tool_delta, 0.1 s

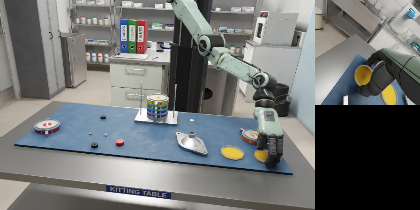R 419 480 744, 0 100 0, -11 0 -99, 75, tips 19 9 148, 31 103 150, 8 103 149, -13 48 75. Base. Camera 510, 2 38 92, 100 -4 0

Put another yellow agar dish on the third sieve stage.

R500500496500500500485t500505500i500497500m500497500r500501497 B500500500
